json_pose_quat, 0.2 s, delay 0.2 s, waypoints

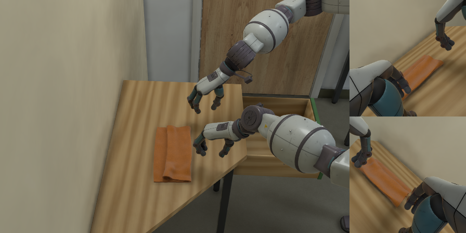R 880 -75 867, 6 2 -100, 96 28 6, 44, tips 21 26 153, 30 90 155, 6 91 154. L 855 148 868, 8 -2 -100, -98 20 -8, 43, tips 21 -26 153, 30 -89 155, 5 -90 155. Base. Camera 946 1125 2010, 3 -71 -71, -100 -5 0
{"right": {"position": [0.880, -0.075, 0.867], "rotation": [0.017, 0.599, 0.800, 0.024], "gripper": 0.044, "thumb": [0.021, 0.026, 0.153], "index": [0.030, 0.090, 0.155], "middle": [0.006, 0.091, 0.154]}, "left": {"position": [0.855, 0.148, 0.868], "rotation": [0.023, -0.631, 0.775, -0.031], "gripper": 0.043, "thumb": [0.021, -0.026, 0.153], "index": [0.030, -0.089, 0.155], "middle": [0.005, -0.090, 0.155]}, "base": [0.000, 0.000, 0.000]}

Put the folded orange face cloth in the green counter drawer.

{"right": {"position": [0.938, -0.013, 0.838], "rotation": [0.027, 0.600, 0.799, 0.038], "gripper": 0.045, "thumb": [0.022, 0.026, 0.153], "index": [0.030, 0.091, 0.154]}, "left": {"position": [0.934, 0.194, 0.839], "rotation": [0.018, -0.638, 0.769, -0.023], "gripper": 0.045, "index": [0.030, -0.090, 0.154]}}
